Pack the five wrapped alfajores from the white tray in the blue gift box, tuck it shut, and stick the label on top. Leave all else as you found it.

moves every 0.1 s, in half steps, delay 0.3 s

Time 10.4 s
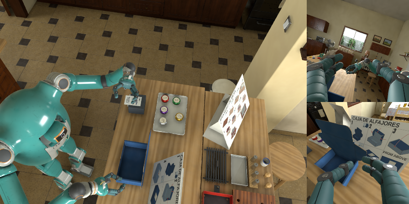C557 R472828338576557532539500408020t500481645i512518646m488518646e367827290 L476771428497480402406467510070t500544646i512457647m488457647e433840504

L518478505475518571500
L521480507473520571500
L524482508472522574500
L528486511469524578500
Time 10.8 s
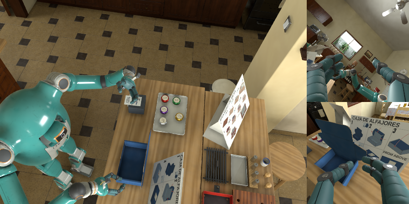C557 R472828338576557532539500408020t500481645i512518646m488518646e367827290 L479765428502464407433430526070t500544646i512457647m488457647e432842504

L531490514467526579500
L537494515463528579500e489510501
L539498516461530579500e490512498
L542504517459532579500e489510501
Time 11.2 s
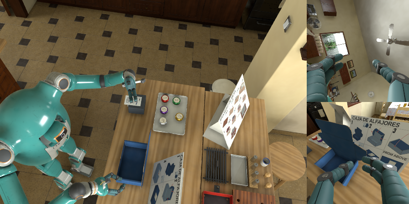C557 R472828338575557532539500408020t500481645i512518646m488518646e367827290 L484761430512449415484415549070t500544646i512457647m488457647e429842506

L543510519457534579500e489508505
L546518520454534579500e487506506
L548526521451534578500e487506506
L549530523449534577500e487506506
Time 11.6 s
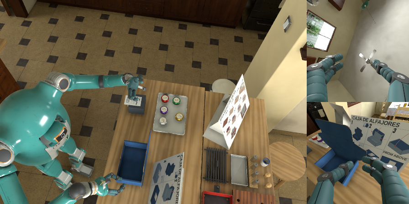C557 R472829338575557532539500408020t500481645i512518646m488518646e367828290 L493760434529438427542439568070t500544646i512457647m488457647e427844507

L549540523446532576500
L546544522442530573500
L545552523440528572500
L544560521439526570500e488506508
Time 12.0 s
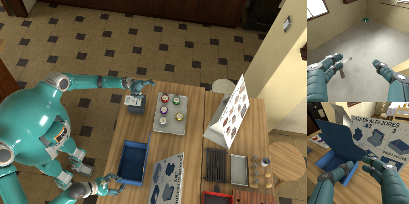C557 R472828338576557532539500408020t500481645i512518646m488518646e367827290 L504765439549437440578500563070t500544646i512457647m488457647e425846508

L540564523439522566500e488502512
L536568522438518564500e489502510
L533572522435516563500e487504506
L529578519435512559500e487504506
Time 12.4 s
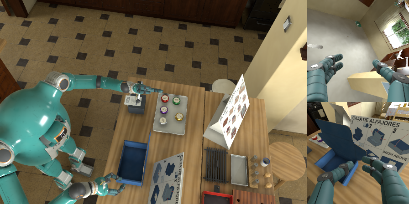C557 R472828338575557532539500408020t500481645i512518646m488518646e367828290 L513774443568444452573557537070t500544646i512457647m488457647e422847509

L523580520436508556500e487504506
L519584520438504555500e488504508
L513584518439502553500e490504507
R500500500 L506582517441498547500e490504507
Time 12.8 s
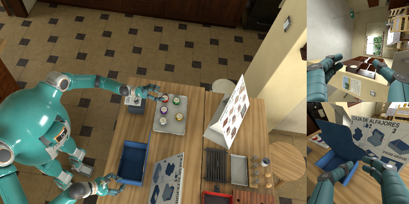C557 R472828338576557532539500408020t500481645i512518646m488518646e367827290 L521790448585461465539592493070t500544646i512457647m488457647e419848511

L502580517443494544500e489502505
L499578516447492542500e491502504
L495576516449490541500e491502504
L492576515452486539500e493502504
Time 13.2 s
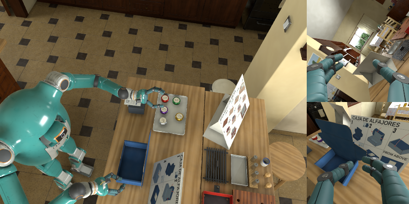C557 R472829338575557532539500408020t500481645i512518646m488518646e367828290 L525811453596486477499584445070t500544646i512457647m488457647e417849512

L489566514456484533500e493500504
L486564512461484530500e493502504
L484562512463484529500e494502505
L483556511466484526500e494502505
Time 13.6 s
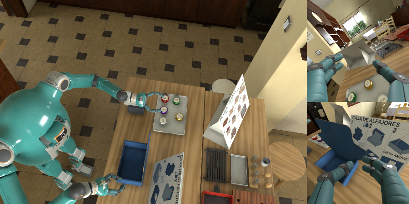C557 R472829338575557532539500408020t500481645i512518646m488518646e367828290 L524828457599508486484554417070t500544646i512457647m488457647e415850513

L483548511470484521500e495500503
L484544508476486519500e495502503
L486538507479486517500e496502502
L486534507481488516500e496500502
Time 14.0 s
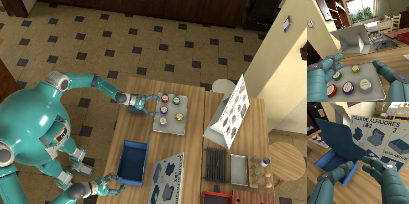C557 R472829338575557532539500408020t500481645i512518646m488518646e367828290 L520841460596526492486525404070t500544646i512457647m488457647e413850514

L487526506484490512500e496500502
L489524505489492510500e496500502
L491518504493492508500e498500501
L495508503494494505500e501500502
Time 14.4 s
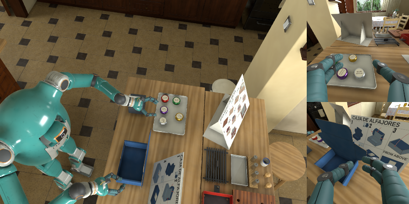C557 R472828338576557532539500408020t500481645i512518646m488518646e367827290 L517850462593537497494507400070t500544646i512457647m488457647e412851514

hold
hold
hold
hold
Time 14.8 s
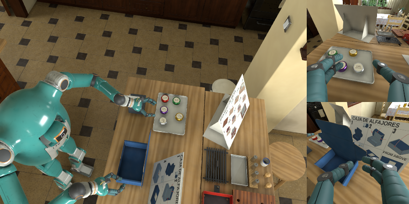C557 R472828338576557532539500408020t500481645i512518646m488518646e367827290 L515854463591542499499500400070t500544646i512457647m488457647e412851514

L500502500
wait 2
L502502499501500506500
L505506497501500515500
L513520496500500527500
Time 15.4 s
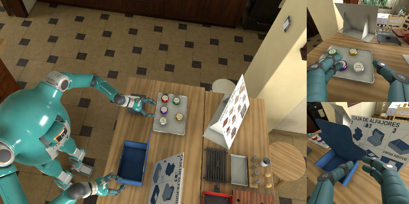C557 R472829338576557532539500408020t500481645i512518646m488518646e367828290 L515854463591542499499500400070t500544646i512457647m488457647e412851514

L524536495501500533500
L536546500501500538500
L545548505502500539500e556470474
L549546505500502536500e556468470
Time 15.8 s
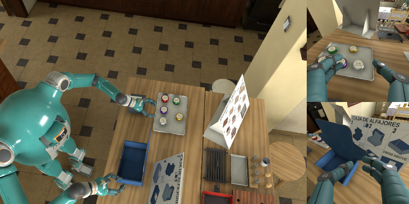C557 R471829338576557532539500408020t500481645i512518646m488518646e367828290 L516855462587549499499500400070t500544646i512457647m488457647e416849513

L550544502500502531500e553474463
L538540499499500525500
L520528499499500516500
L509516500500500509500
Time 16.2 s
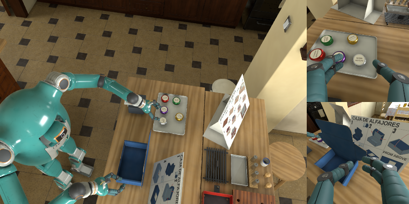C557 R472828338576557532539500408020t500481645i512518646m488518646e367827290 L525867463569573499499500400070t500544646i512457647m488457647e428843507

L503508501
L503504501
hold
L500500500
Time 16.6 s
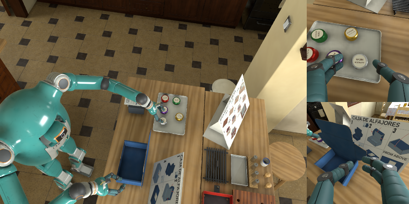C557 R472829338575557532539500408020t500481645i512518646m488518646e367827290 L530874462558582499499499400070t500544646i512457647m488457647e434841502

hold
hold
hold
L505520493
L510542488
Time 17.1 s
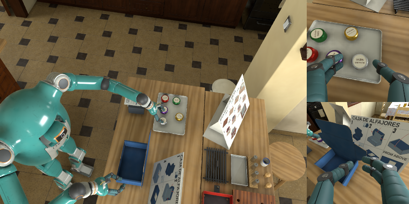C557 R472829338576557532539500408020t500481645i512518646m488518646e367827290 L530874463558582499499499400070t500544646i512457647m488457647e434841501

L510552488
L505548493
L503544496
L500536500
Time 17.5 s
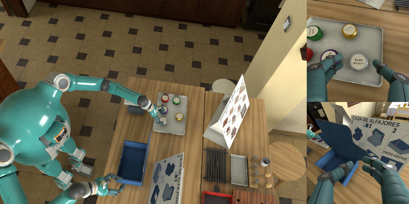C557 R472829338575557532539500408020t500481645i512518646m488518646e367827290 L532880461557582499499500400070t500544646i512457647m488457647e434842499

L500520500
hold
hold
Lt500496500i500504500m500504500
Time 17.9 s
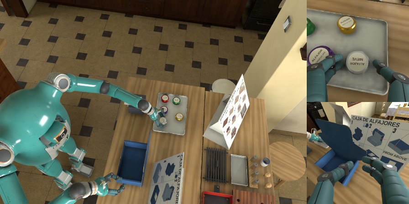C557 R472829338576557532539500408020t500481645i512518646m488518646e367827290 L532888460558582499499500400070t500544646i512457647m488457647e433845497

Lt500495500i500505500m500505500
Lt500495500i500505500
Lt500495500i500505500m500505500
Lt500495500i500505500m500505500
Lt500495500i500505500m500505500
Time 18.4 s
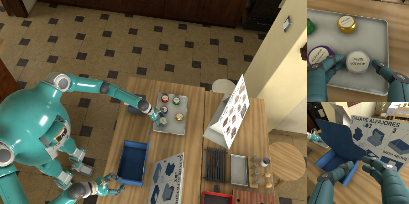C557 R472829338576557532539500408020t500481645i512518646m488518646e367827290 L532888461558582499499500400068t500543646i512458647m488457647e433846497

Lt500495500i500505500m500505500
Lt500499500i500501500m500505500
Lm500505500
Lt500501500m500505500
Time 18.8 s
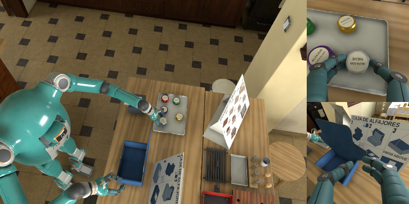C557 R471829338575557532539500408020t500481645i512518646m488518646e367828290 L532888461558582499499500400056t500536646i512465647m488461646e433846497

Lm500505500
Lm500505500
Lm500505500
Lm500505500
Lt500497499i500502499m500501500
Lt500493499i500505499m500503500
Lt500492498i500505499m500505499
Lt500493499
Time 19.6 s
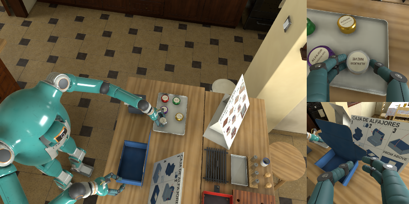C557 R471829338576557532539500408020t500481645i512518646m488518646e367827290 L532888461558582499499500400054t500537646i512465647m488466647e433846497

Lt500493499i500506499m500506499
hold
hold
L489482492500502500500
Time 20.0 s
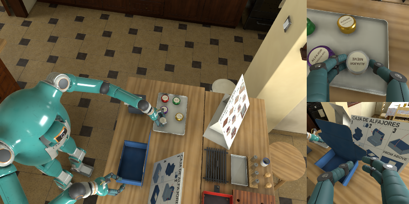C557 R472829338576557532539500408020t500481645i512518646m488518646e367827290 L532888461558582499499500400051t500534645i512466646m488466646e433846497

L476462483500506500500e496492520
L453450468499508498500e490496525
L429454451500510500500
L415460442502512499500
L413464441502516499500
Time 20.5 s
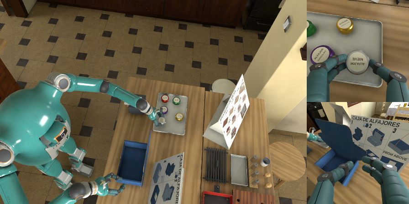C557 R472829338575557532539500408020t500481645i512518646m488518646e367828290 L530884459558582498497500400050t500534645i512466646m488466646e432845498

L413466441502518499500
L416462439501522502500e493502508
L424460433501526502500e506496499
L438458424501528502500e517494485
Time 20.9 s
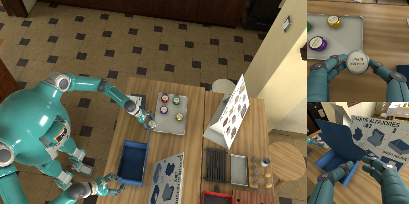C557 R472828338576557532539500408020t500481645i512518646m488518646e367828290 L511875446558581493486501401050t500534645i512466646m488466646e428847502

L453468409499526503500
L470478399499520503500
L480494392499516503500
L486500391498512501500
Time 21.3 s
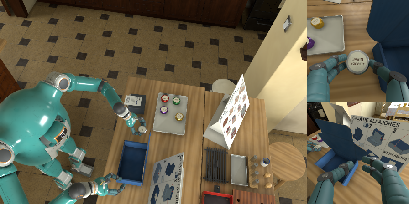C557 R472828338576557532539500408020t500481645i512518646m488518646e367828290 L496866430556581483468502405050t500534645i512466646m488466646e428848501

L488506390498510501500e526502418
L487508393498508501500e522498418
L489512401498506501500e513500422
L490516413499506498500e505500433
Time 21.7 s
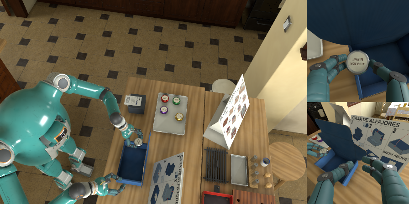C557 R472829338575557532539500408020t500481645i512518646m488518646e367827290 L492865410552582477459501409050t500534645i512466646m488466646e434849486

L495520440499506498500e501502457
L497518466498506501500
L499514485
L499504494
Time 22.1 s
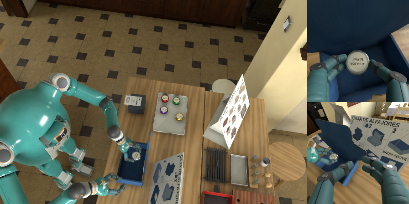C557 R472828338576557532539500408020t500481645i512518646m488518646e367827290 L489868386551582474453500412050t500534645i512466646m488466646e438849469

hold
L499502498
hold
L500500500
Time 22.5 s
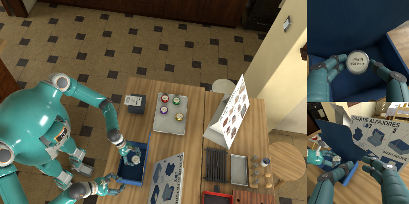C557 R472828338576557532539500408020t500481645i512518646m488518646e367827290 L489870383550582472452499412050t500534645i512466646m488466646e437849466

L500502500
L504516496
L508534489
L508546489
L505548493
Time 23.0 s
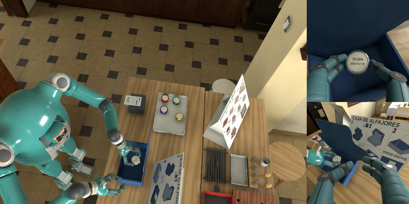C557 R472829338576557532539500408020t500481645i512518646m488518646e367827290 L489871383550582472452499412050t500534645i512466646m488466646e437849466

L503548496
L499546498e489510505
L497540499
L501530502t500496499i500504499m500505499
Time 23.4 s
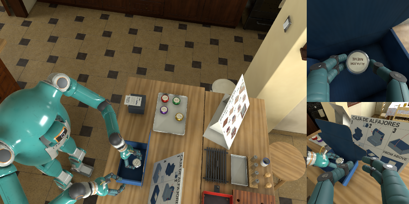C557 R472829338575557532539500408020t500481645i512518646m488518646e367828290 L490879381550582472452500412050t500534645i512466646m488466646e435852465

L500518500t500499500i500501500m500502500
Lt500501500i500499500m500499500
Lt500502500i500497500m500497500
Lt500503500i500496500m500496500
